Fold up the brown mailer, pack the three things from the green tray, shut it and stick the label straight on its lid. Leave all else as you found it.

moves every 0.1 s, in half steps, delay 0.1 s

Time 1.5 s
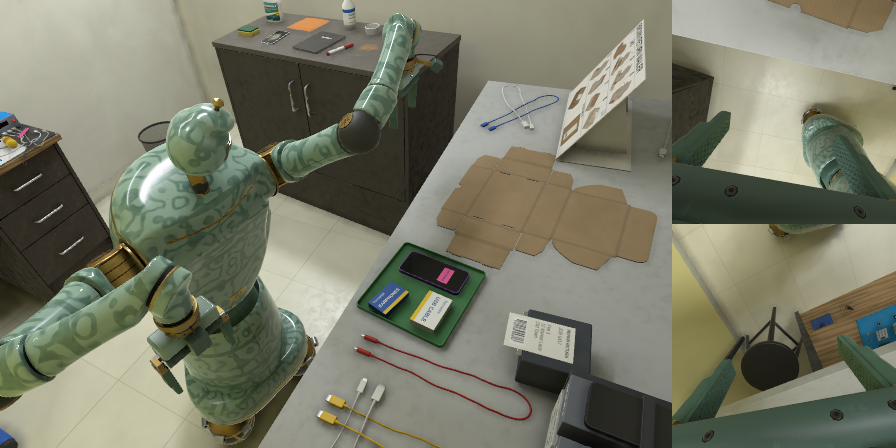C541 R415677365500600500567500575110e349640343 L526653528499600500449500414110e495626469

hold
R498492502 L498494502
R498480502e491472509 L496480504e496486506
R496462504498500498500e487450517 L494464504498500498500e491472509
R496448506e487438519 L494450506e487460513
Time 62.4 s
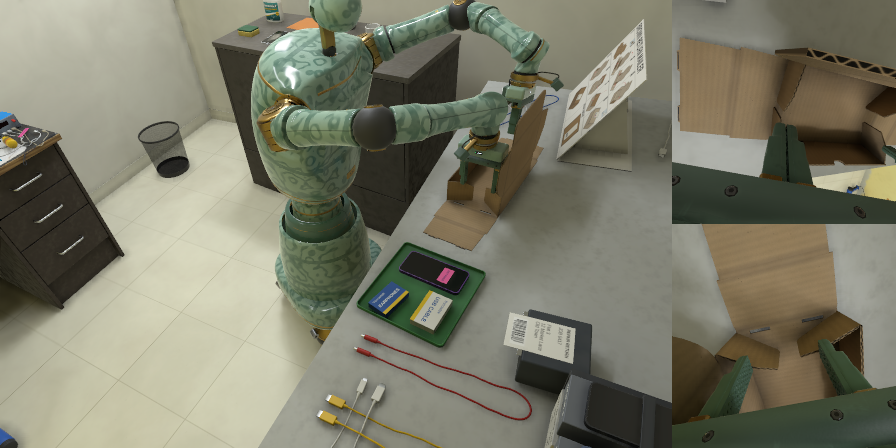C541 R569686486501600499421502561071e503619459 L604677534487597480441476423000e581617611

L570526591519500487500e502506530
L558548586519500487500
L543568577515500489500
L530570562508500495500
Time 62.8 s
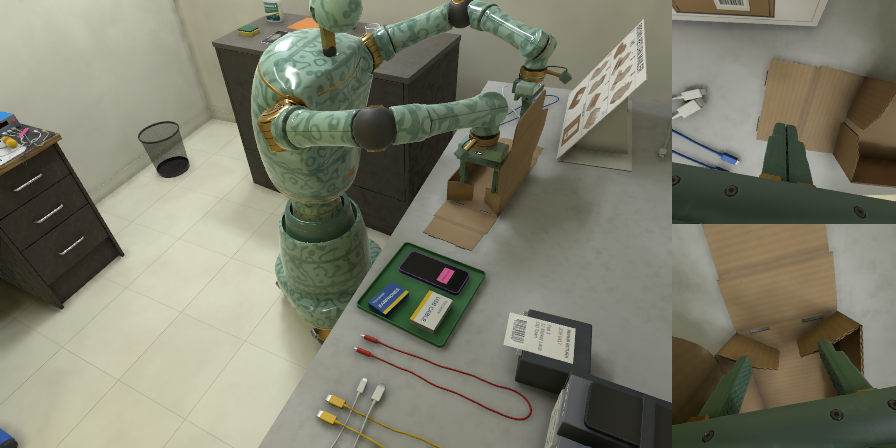C541 R569686486501600499421502561071e503619459 L618683554496600493439492421000e582619618

L521554546504500498500
L510528523
L504510506
hold
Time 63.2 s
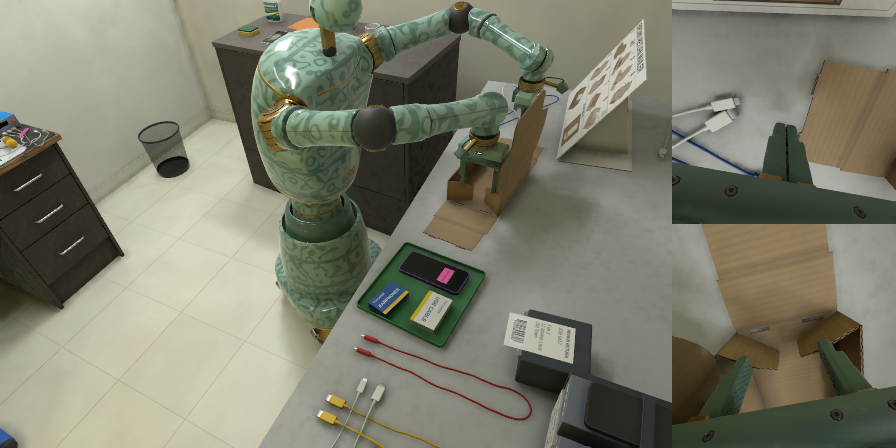C541 R569686486501600499421501561071e503619459 L623695564498600497439497421000e583625623

hold
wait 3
L500502496
hold
hold
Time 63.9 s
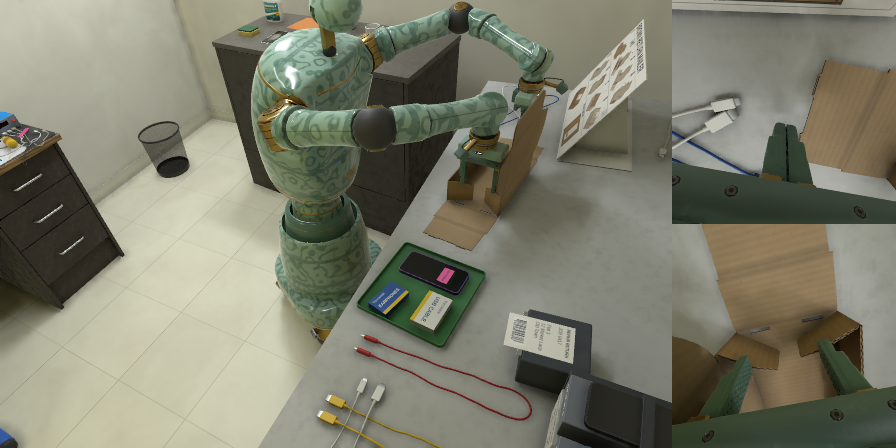C541 R569686486501600499421501561071e503619459 L623695564498600498439497421000e583625623

hold
L505526484502500498500
L508550473504500496500
L504544476504500496500
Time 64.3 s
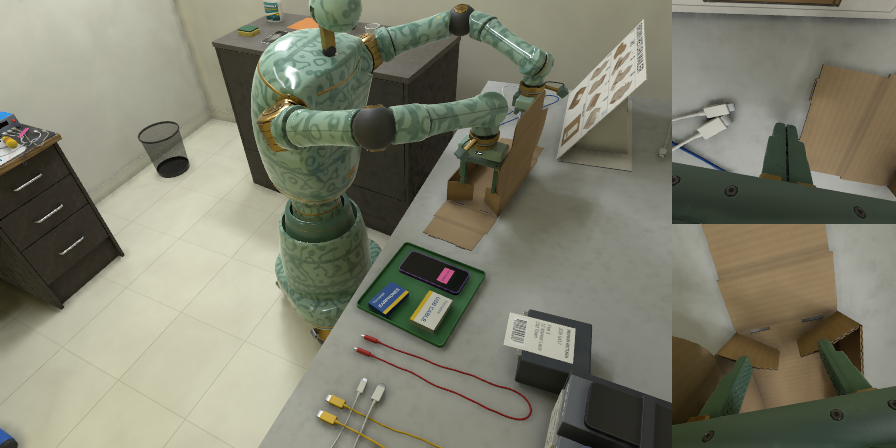C541 R569686486501600499421501561071e503619459 L623699562499600499439498421000e583626621

L499522486
L497508492
L493508489
L491508487
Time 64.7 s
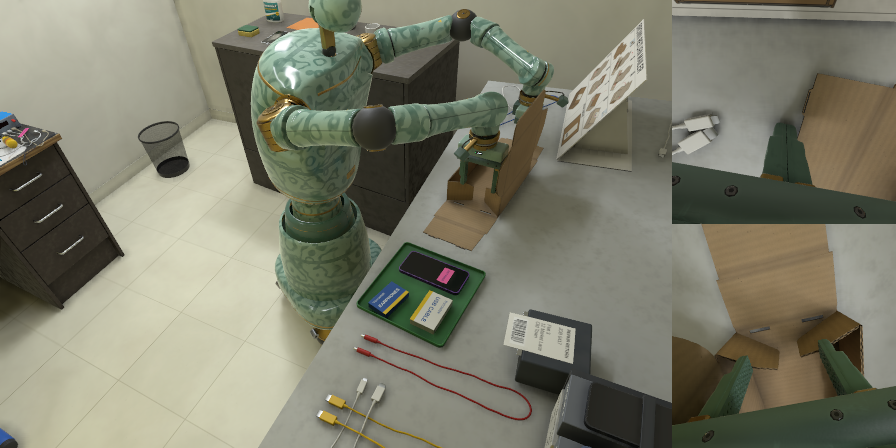C541 R569686486501600499421501561071e503619459 L623702560501600500439501421000e584629617

L491506487
L493502489
L495498492
L495486492498500502500
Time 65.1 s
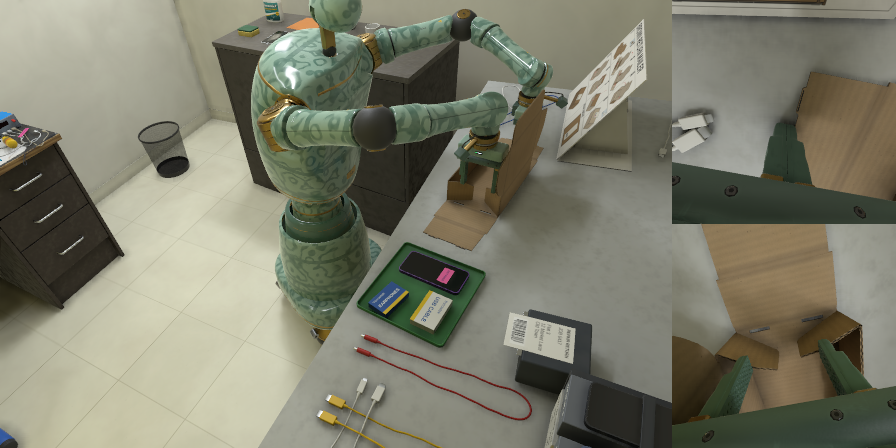C541 R569686486501600499421501561071e503619459 L622702559501600501439501421000e584629616

L493470489496500504500
L487458483494502506500
L482452475491502507500
L475454464489500507500e496478496
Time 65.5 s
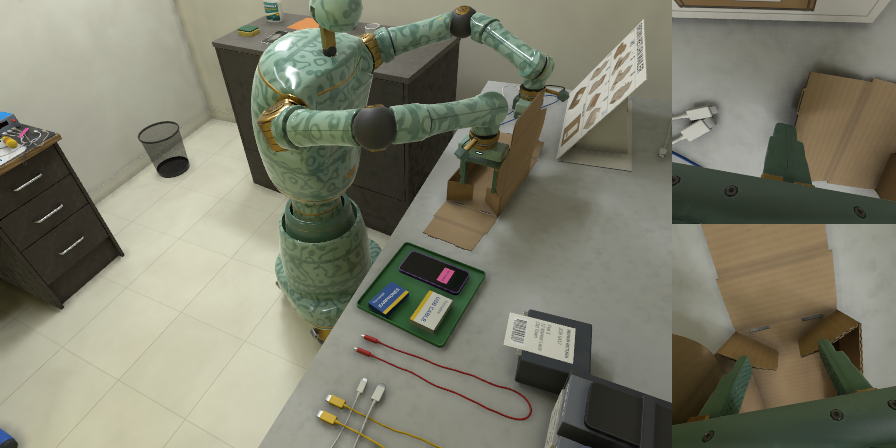C541 R569686486501600499421502561071e503619459 L621696557499600499439498421000e584626617

L475462464489500507500e494476496
L491478485491500507500e498492504
L513500513494500506500
L526528530494500506500
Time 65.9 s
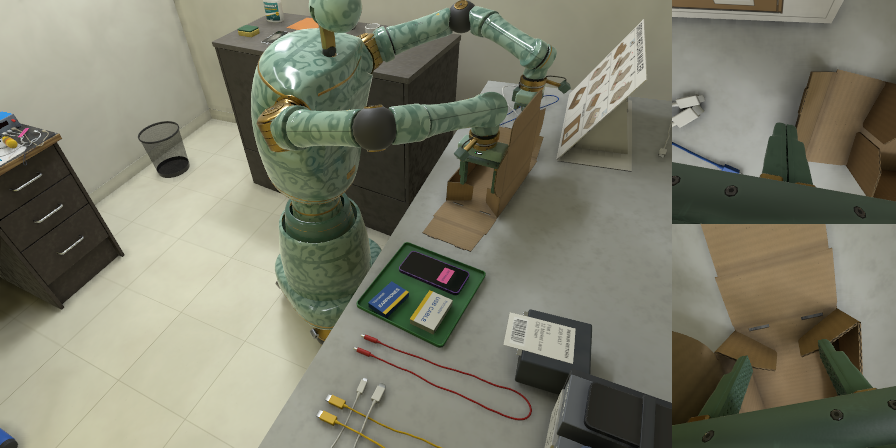C541 R569686486501600499421501561071e503619459 L619689554494600493439491421000e583622617

L528548532492500505500
L517556521489500507500
L504550504485500511500
L487532481474500520500
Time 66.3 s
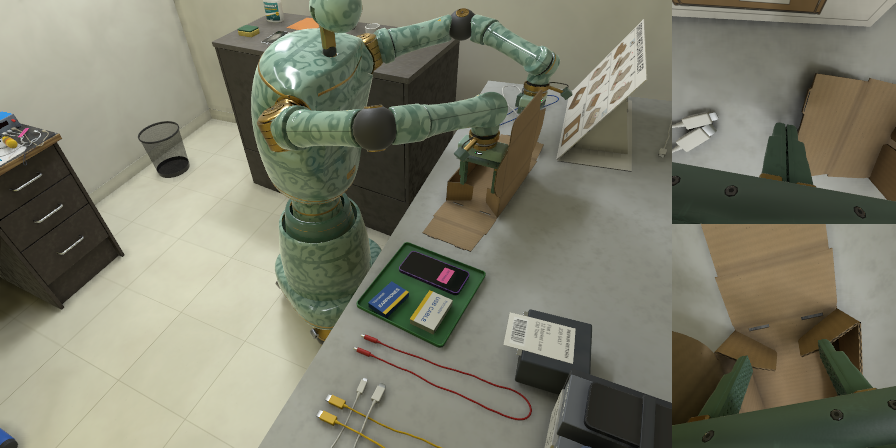C541 R569686486501600499421501561071e503619459 L623699559489598486440482422000e584630621

L475512464462500529500
L471498460453500535500
L469494458451500537500e499568512
R500518504504498502500 L475496464468502526500e498554504
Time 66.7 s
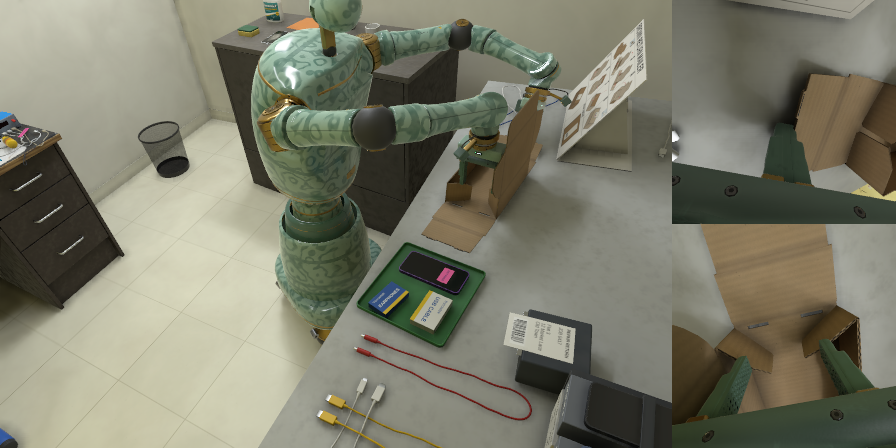C541 R569686486501600498421501561074e503619459 L619700554469586459448449432000e584639624

hold
L498500496498500502500
hold
L498498496498500502500
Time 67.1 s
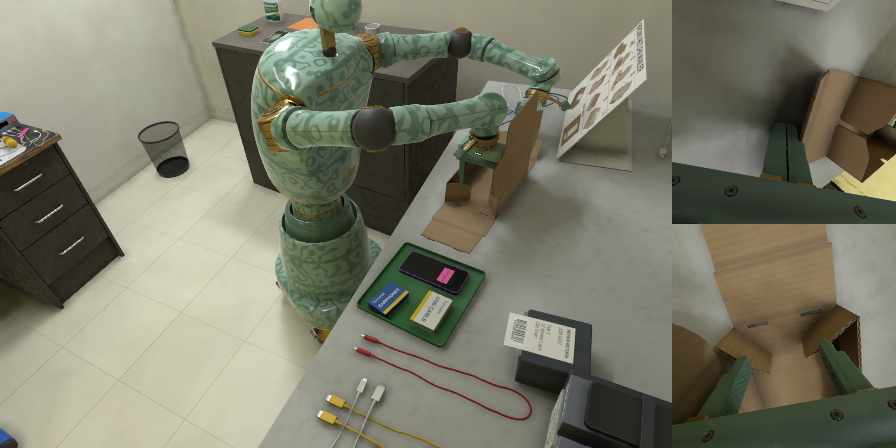C541 R569686486501600499421501561073e503619459 L617700551462579451452439438000e584646625

L489478485487500509500e500514502
L480458472479500517500e498524504
L476446470481500515500e498520504
L474442468489500509500e498512502
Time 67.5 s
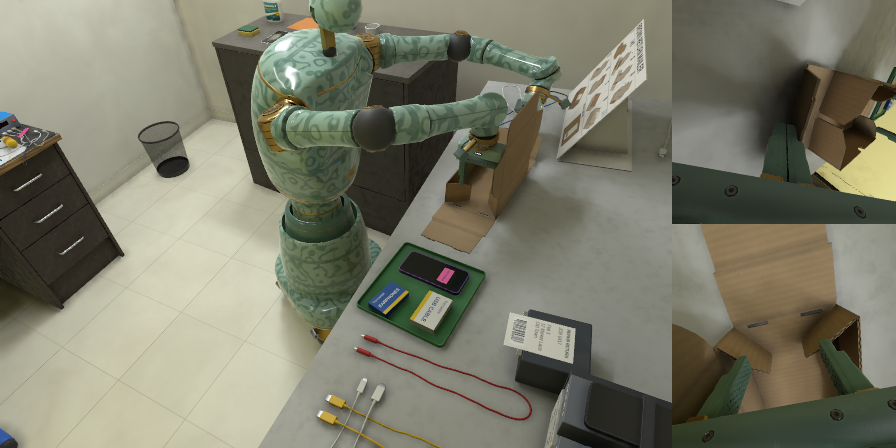C541 R569686486501600499421501561073e503619459 L614694547457571444457429444000e584648625

L471444462e500506494
L469454460500502500540e501504488
L478484470502502498540e501506490
L485512481504500498540
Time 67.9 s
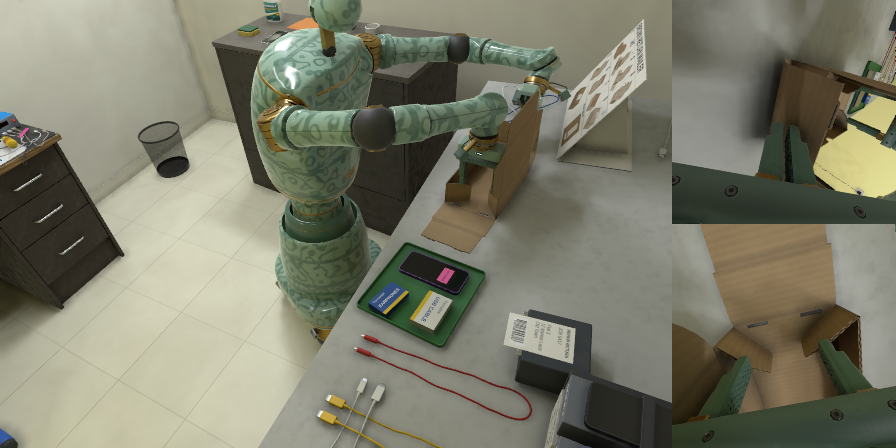C541 R569686486501600499421501561072e503619459 L608683540456568442458427446021e584650625

L476512470504500498532
L461502451504502496515
L452502438
L452510438506500494500
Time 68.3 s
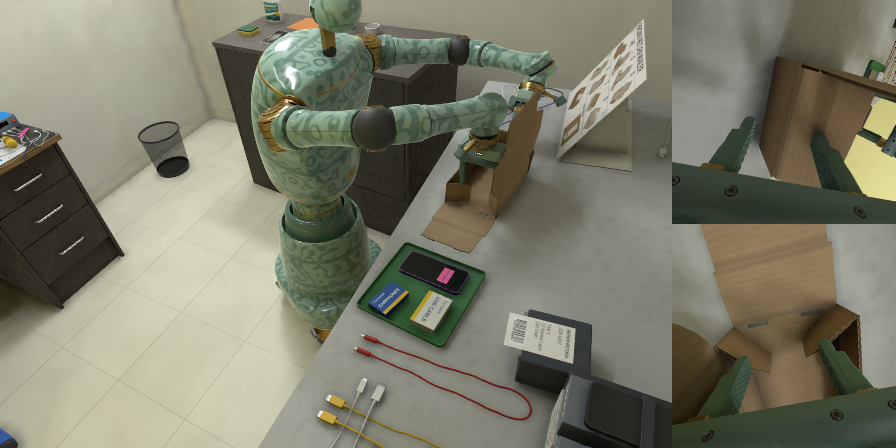C541 R569686486501600499421501561072e503619459 L602684532457570443457429445061e584651622

L464516449520496477500
L477516462533490458500
L490516473538488445500
L501520482537488438497
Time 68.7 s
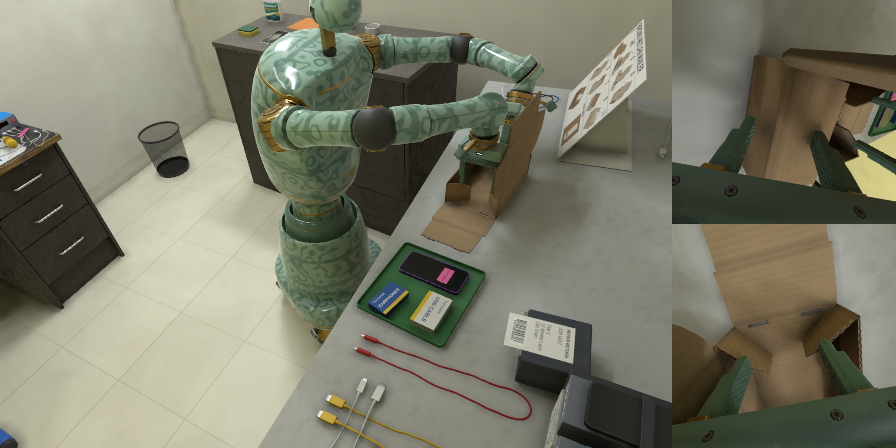C541 R569686486501600499421502561073e503619459 L596687523475586455447449432060e585647616

L507524488531488434500
L511526493525490436500
L514526499514494447500
L518524505501498458490
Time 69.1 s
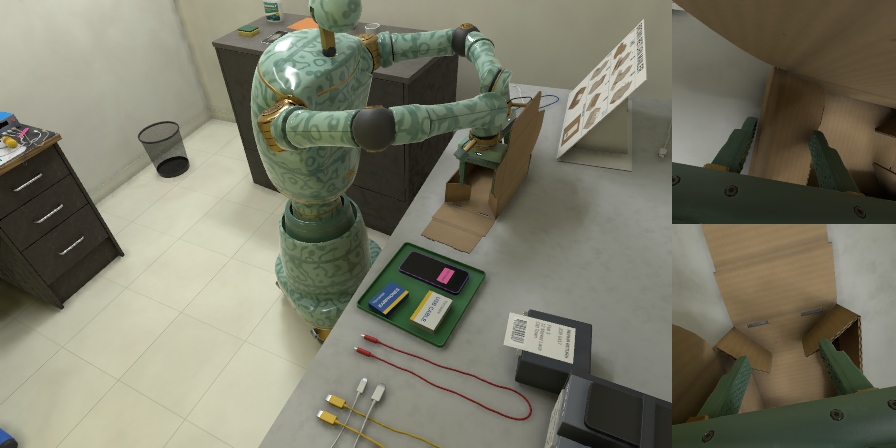C541 R569686486501600499421501561073e503619459 L597691520521594474439492421057e585637607

L521524510492500467500
L521524510488500477486
L520524507487500483500
L516520507489500485489
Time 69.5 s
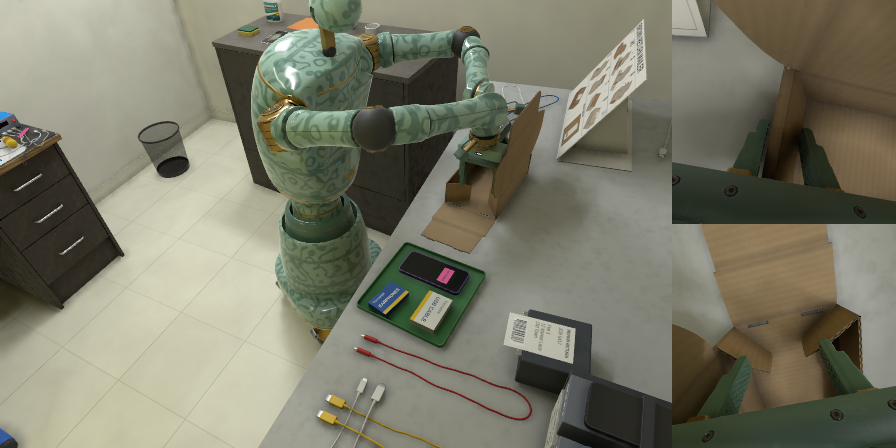C541 R569686486501600499421501561073e503619459 L601696522541585468439500421034e585640610

L512514505491500489500
L508504505494500494491
L506500504498500496500
L508496505498500496492
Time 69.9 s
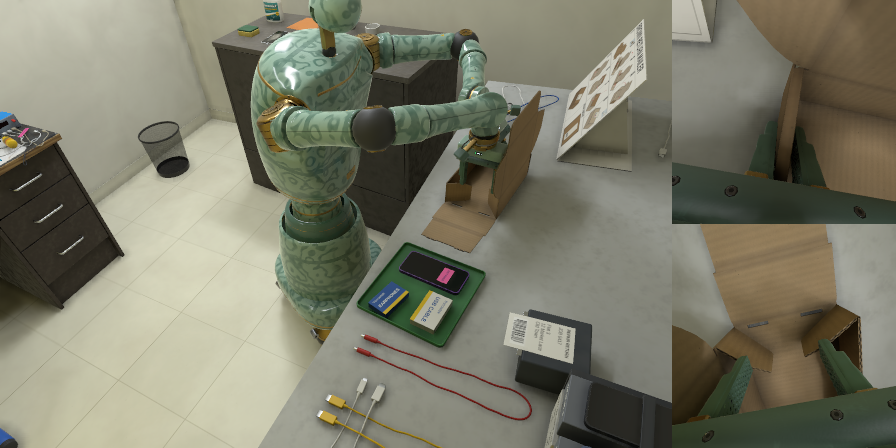C541 R569686486501600499420501561072e503619459 L602698522547580463439500421016e585643613

L508494505
L502492500
hold
L502494498498500498497
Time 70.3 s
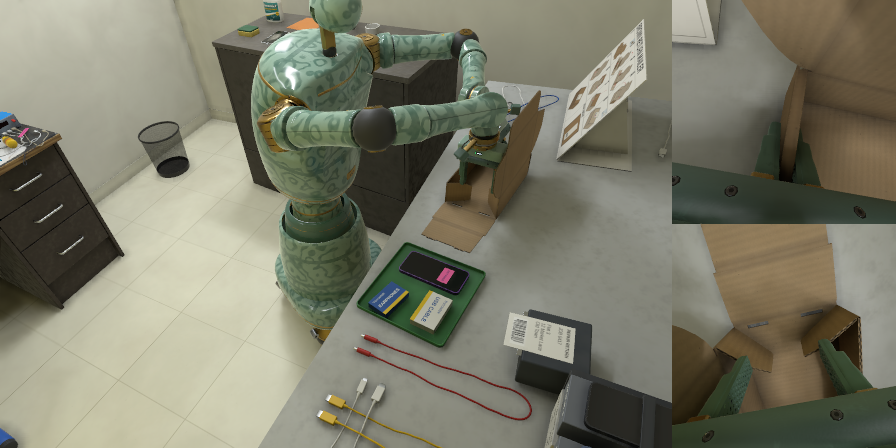C541 R569686486501600499420501561072e503619459 L603697523548580464439500421010e585643614

hold
L502496498498502500500
hold
L500496500
L500498500
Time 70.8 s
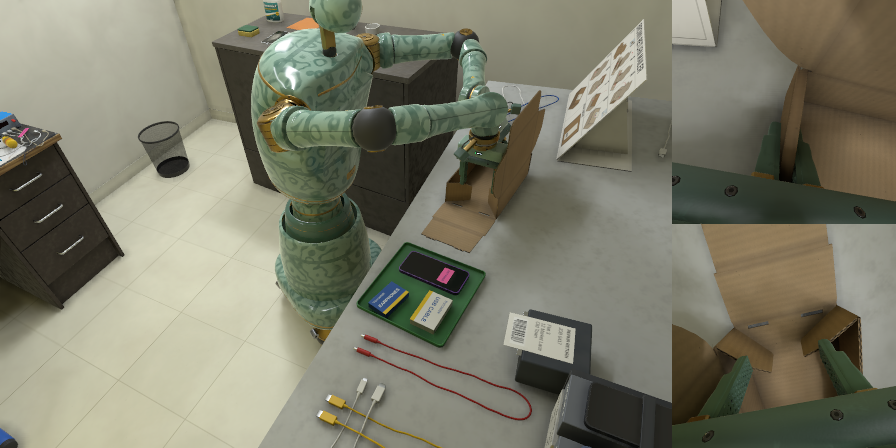C541 R569686486501600499421501561072e503619459 L603697523548580464439501421009e585643614

L500506500
L500514500498500500504
L500520500504500496500
L500528502509500493500
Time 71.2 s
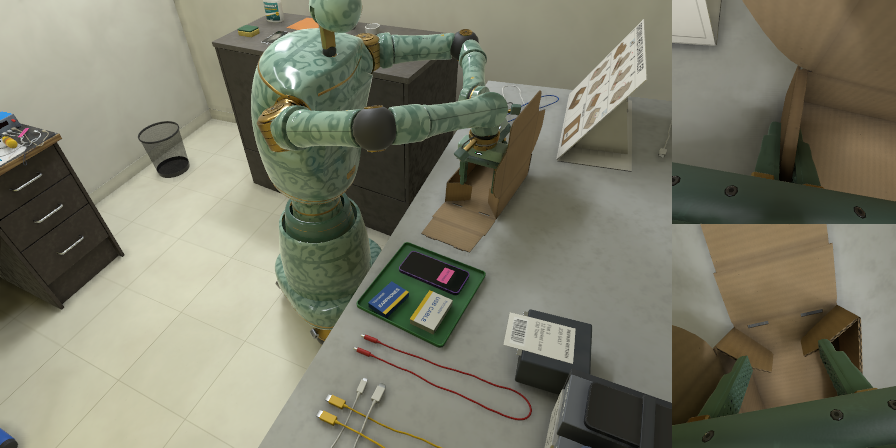C541 R569686486501600499421501561072e503619459 L603698523548580464439500421009e585643614

L502536502509500493500
L502542502509500493503
L502540502506498494496
R498518500502498504488
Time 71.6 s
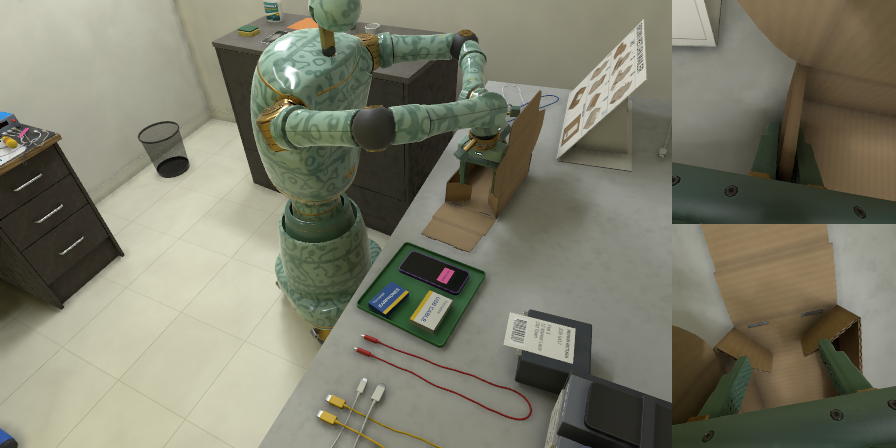C541 R569686486501600499421502561072e503619459 L603699523549580466438505422012e585643612

hold
R500520502
hold
hold
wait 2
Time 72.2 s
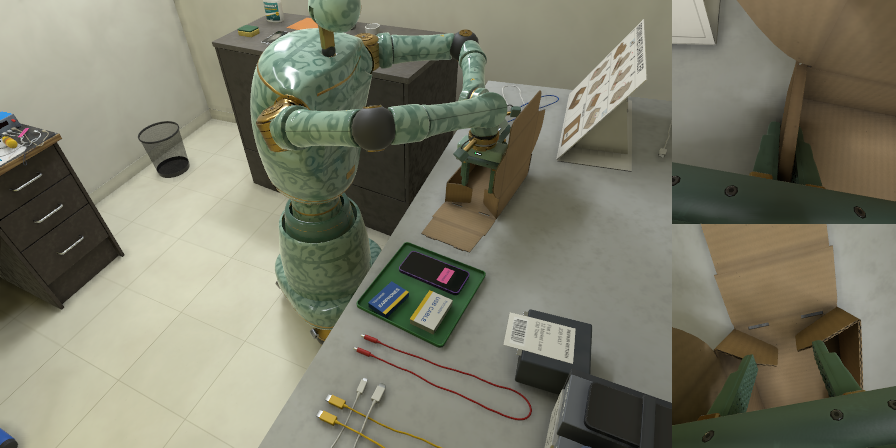C541 R569686486501600499421502561060e503619459 L603699523548581467438505422011e585643612

hold
L502528500498498494500e500508498
R500518502504498502514 L504518500496498498500
L504510500494498498500
L504502500494500496495
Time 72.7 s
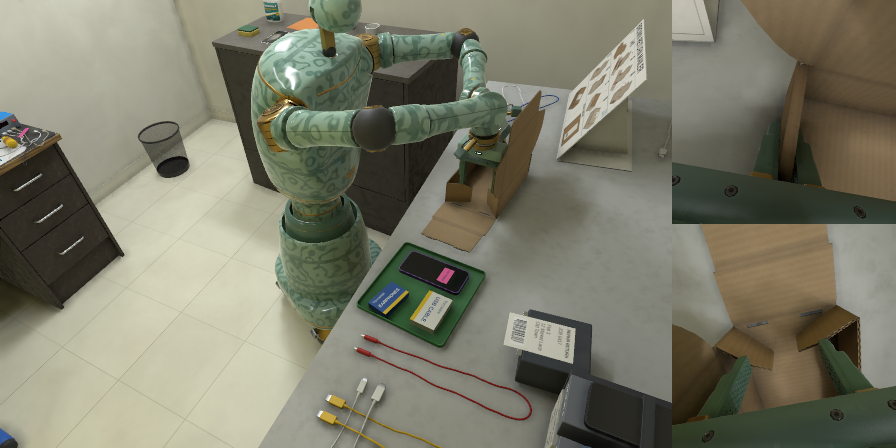C541 R569686486501600499420501560073e503619459 L603699523547582466439502421011e585642612

L504500500494500496495
L504500500494500496495
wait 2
L504508500501502492500
L506516502505502488507
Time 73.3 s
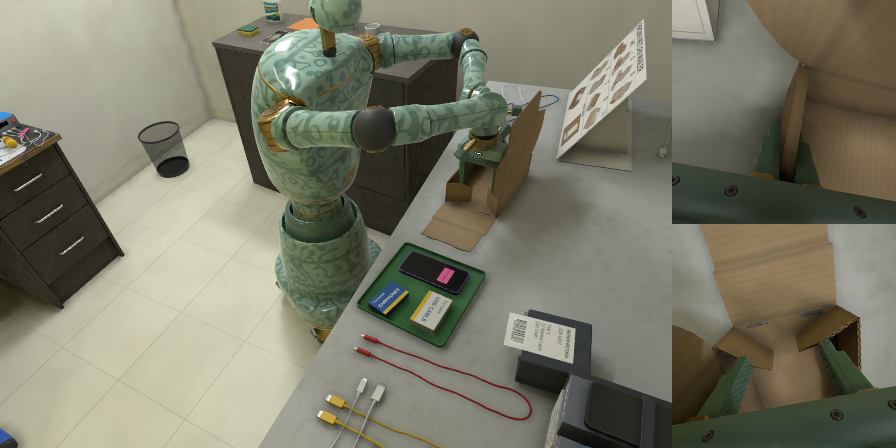C541 R569686486501600500420501560073e503619459 L603698523546581465439500421009e585642613

L506524502507502486500
L506532504
L506536504505498490500
L506538504503498490505
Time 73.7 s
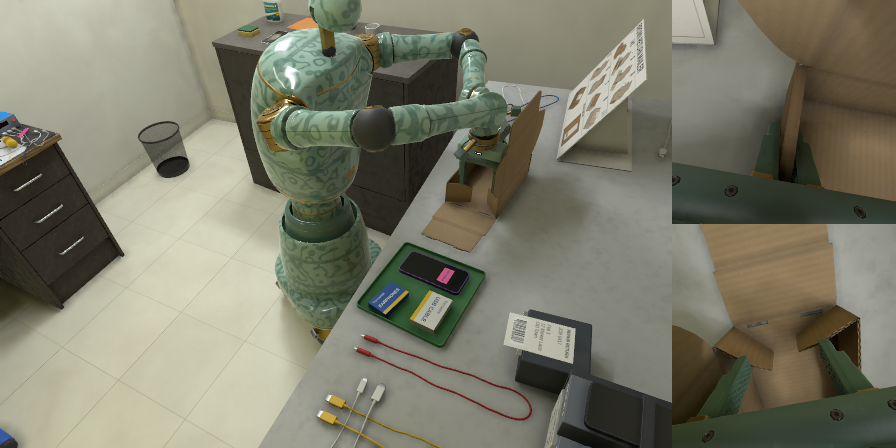C541 R569686486501600500420501560073e503619459 L603698523547581466438503422010e585642613

hold
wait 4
L506526502500498494500
L504514502498498496500
R498514498 L504504500496498498500
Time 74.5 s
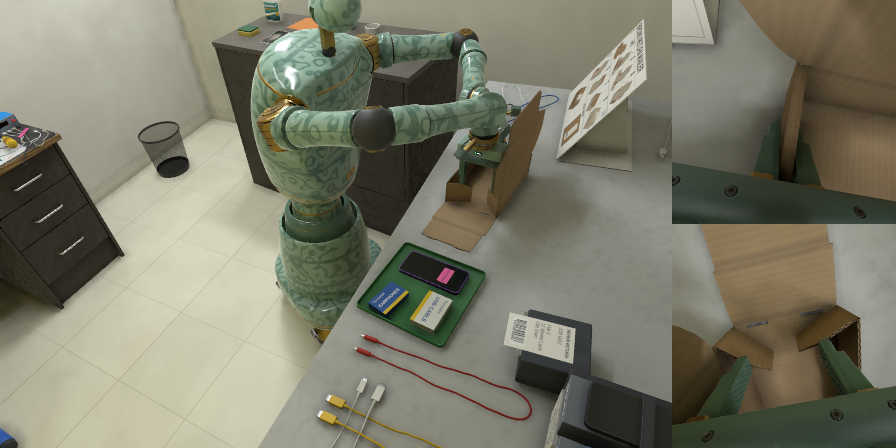C541 R569686486501600500420501560073e503619459 L603699523547581465438503422010e585643613

R498508498502500504508 L502496500494498500500
L502494500
R498508496 L502496500496502496500
hold
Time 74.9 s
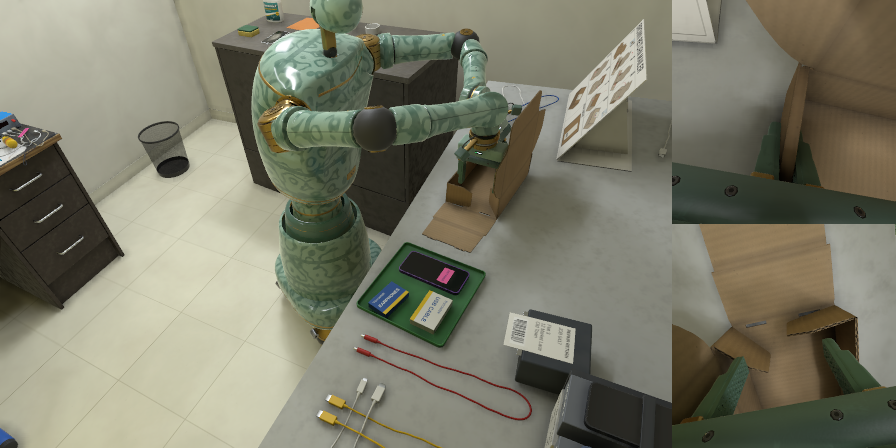C541 R569686487501600500420500560080e503619459 L603698523547581465439501421010e585643613

hold
R498508498500502502500
hold
L502508502498502496500
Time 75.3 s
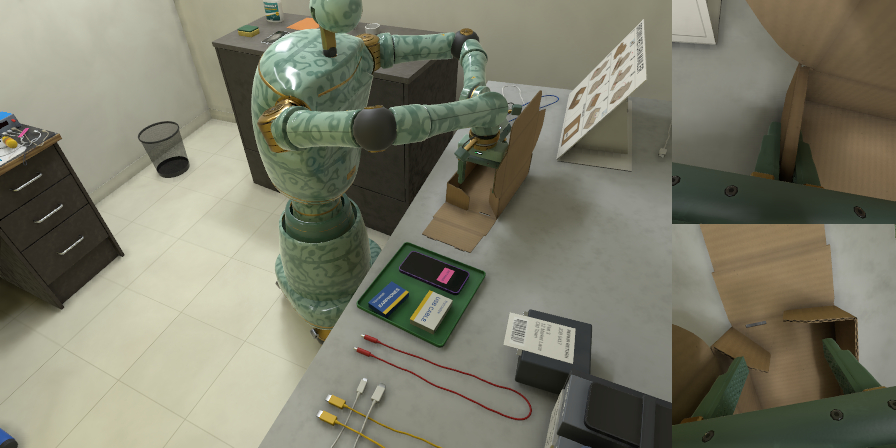C541 R569686487501600500420501560080e503619459 L603698523547581465439501421009e585642613

L502516502500502494500
L502522502
L502530502503500492500
L502536504505500492500
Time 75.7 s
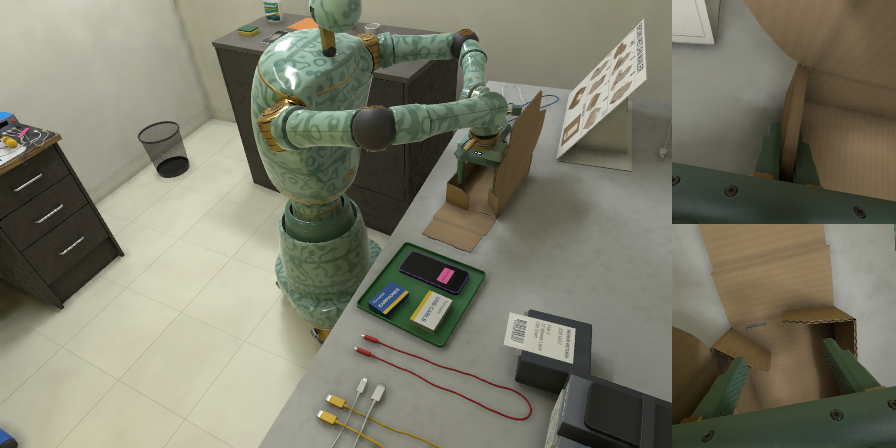C541 R569686487501600500420501560081e503619459 L603698523547581464439501421009e585643613

L502540504505500492500
hold
hold
R502508498
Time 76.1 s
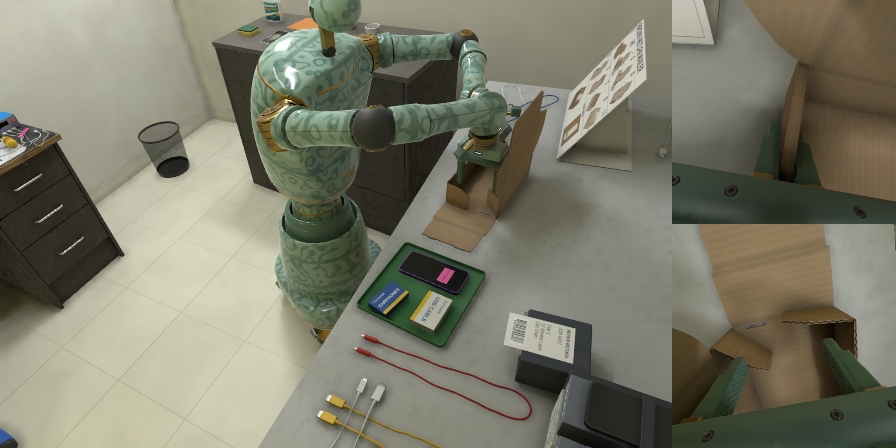C541 R569686486501600500420501560081e503619459 L603699523548581465438503421010e585643613

hold
hold
R495482490 L502530502500498496500
R484460477502496502460 L502524502498498496500
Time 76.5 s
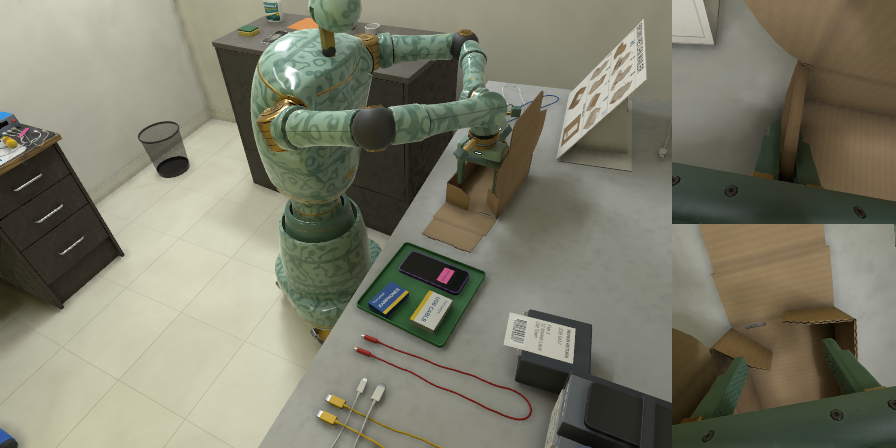C541 R568686486500600499420501560081e503619459 L603699523548581465438503421010e585643613

R463458451502468500460 L500518502496500498500
R445472430502438500460 L500514500494500500500
R438490417502416500460 L500512500
R440502415502404498500
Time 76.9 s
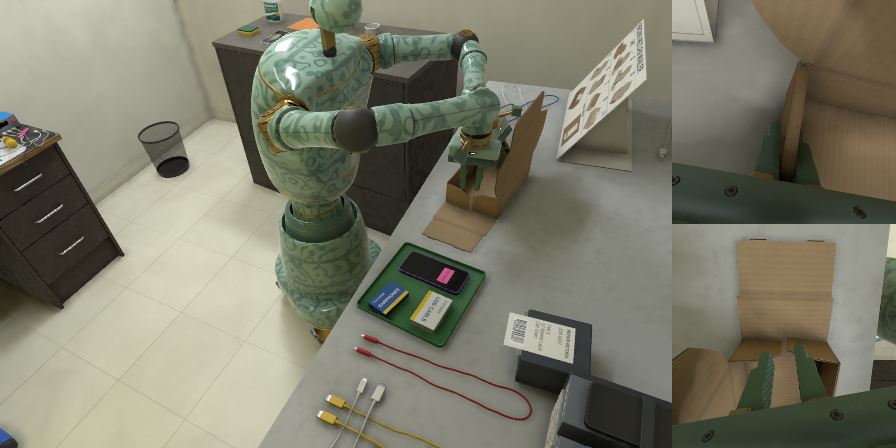C541 R559678475500600501405500533009e494614452 L603699523546581464439500421010e585644614

R444518414502398498500
R450534414500398498500e442512464
R457552423500398498500e454520471
R465564435502402496500e464526475
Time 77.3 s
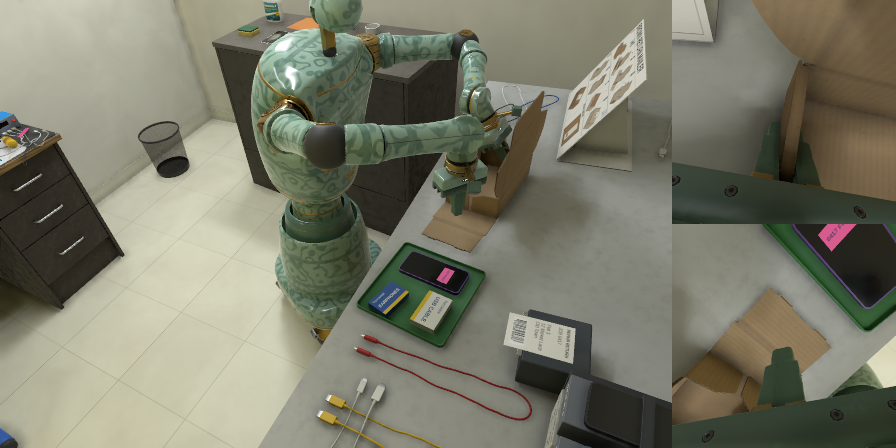C541 R548683456501600502409502459000e479616442 L603699523546581464439500421010e585644614

R474564450502428498500e477534480
R482552465500456498500e485526487
R491530483498480498500e492514493
hold
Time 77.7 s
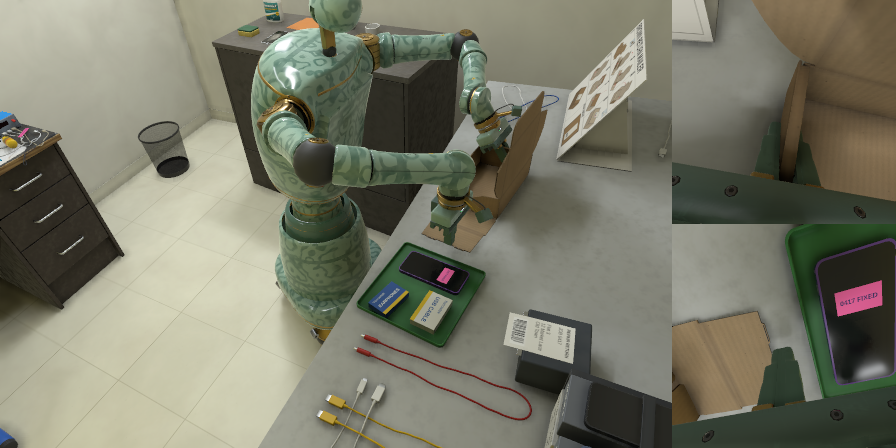C541 R542696446501600504438503422000e473621437 L603699523546581464439500421010e585643614

hold
hold
hold
hold
R489522517496500502500
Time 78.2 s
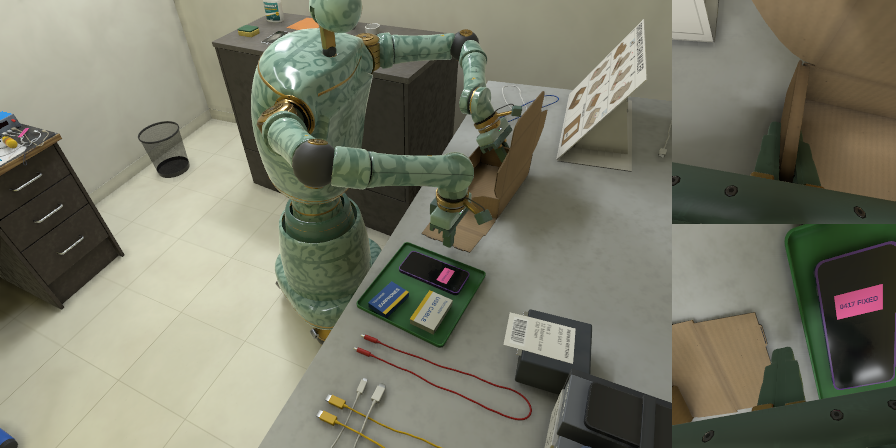C541 R542696446501600503438503421000e472622437 L603699523546581464439500421010e585643614

R478542532494500504500
R484538529496500502500
R499522516
R507508509
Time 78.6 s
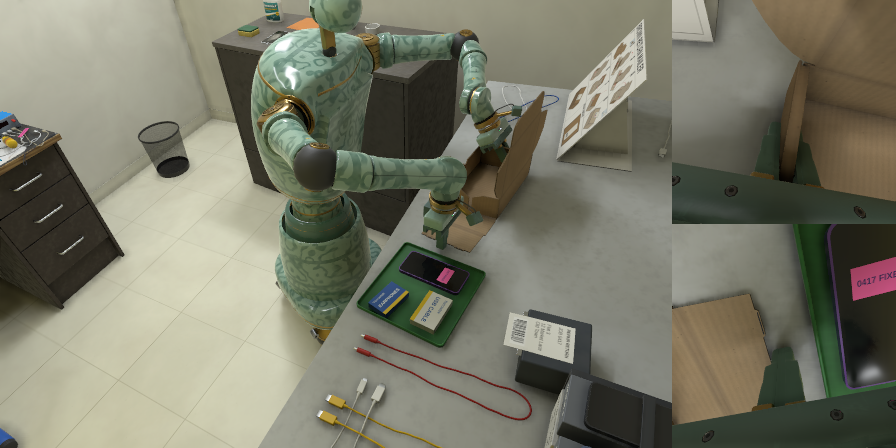C541 R539702451500600500438500421000e473624437 L603699523546581464439500421010e585643614

R509508511
R509506511
R507506511
R507502509
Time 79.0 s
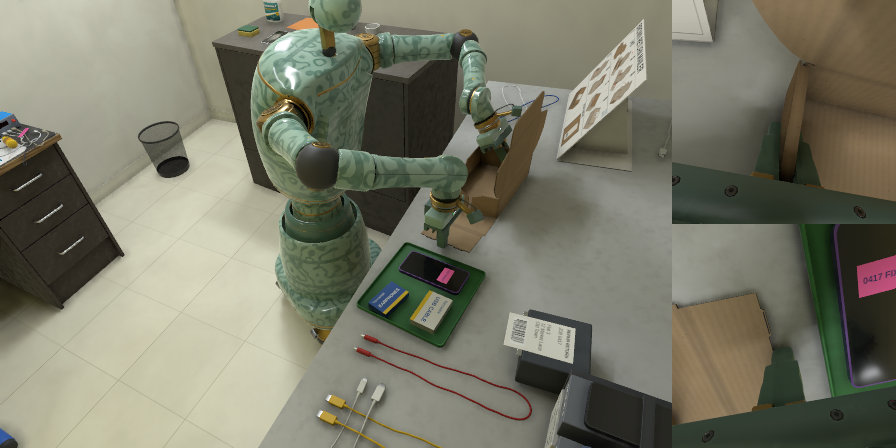C541 R540702452499600499438499422000e474624437 L603699523546581464438500421010e585644614

R507498509
R509484511
R509470511504500496500
R513456517508500495500
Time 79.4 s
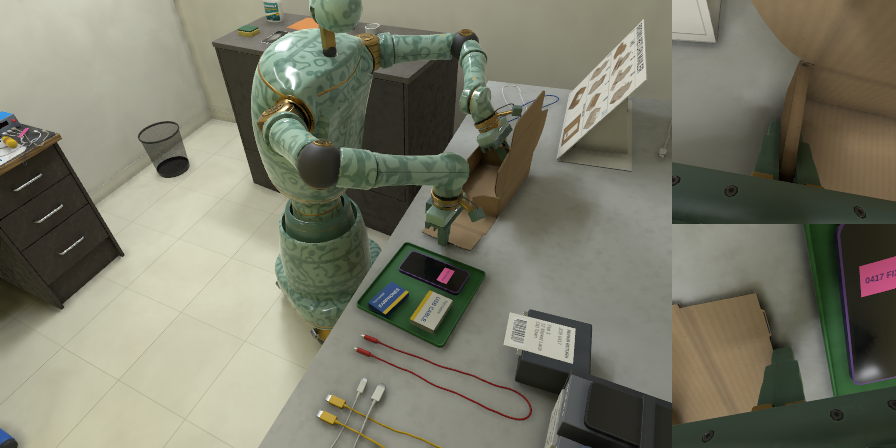C541 R541700453499600499438499422000e475623438 L603699524547581464439501421010e585643614

R518452523511498493500
R526454532509498493500
R528462534509500493500
R509480513508500495500
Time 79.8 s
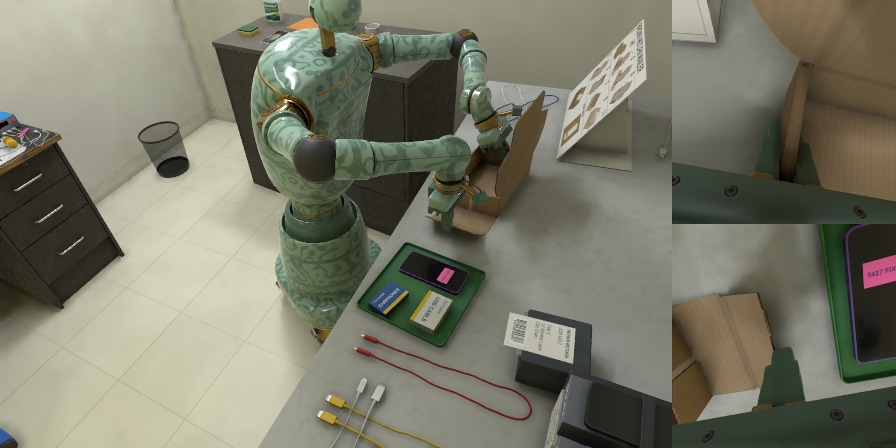C541 R544690457503600504438506422000e474620438 L603699523546581464439500421010e585643614

R487500483506500494500
R474526466506500494500
R474548466509500493500
R485556479511500491500
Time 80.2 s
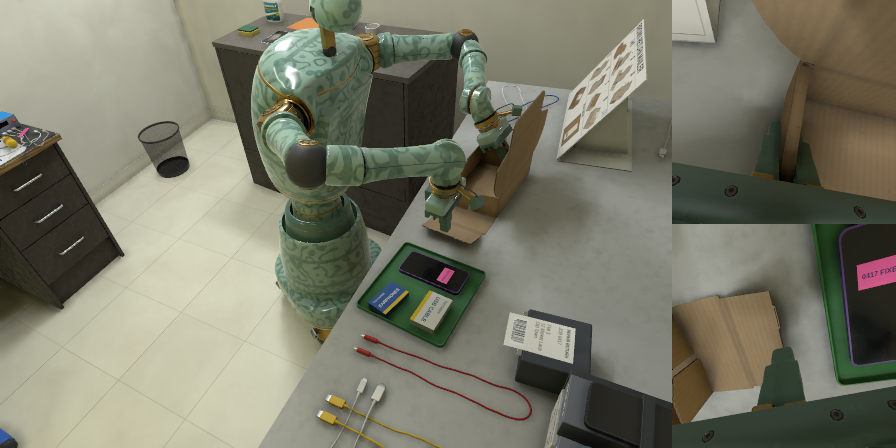C541 R541693454507599509439512422000e469622436 L603699523546581464438500421010e585643614

R498550496515500489500
R513530517528500480500
R526510532540500469500
R531496538547500463500
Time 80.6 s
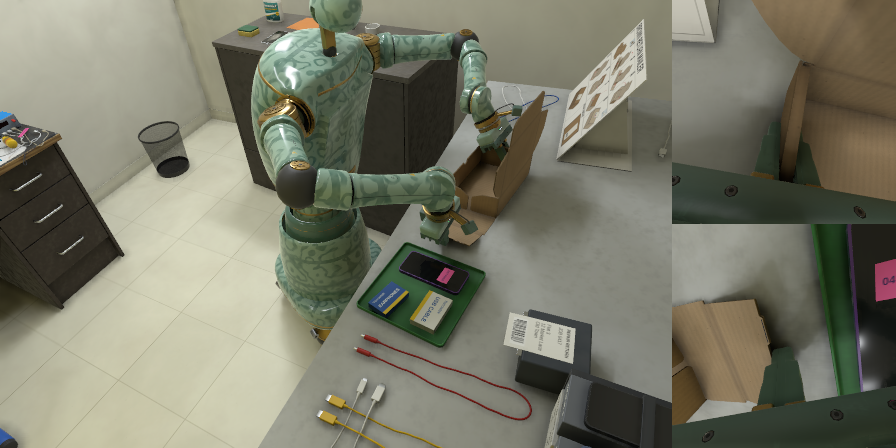C541 R541701454519595525441531425000e463631433 L603699523546581464438500421010e585643614

R533492544547500463500
R527496536530500476500
R511502513513500491500
Re504498500
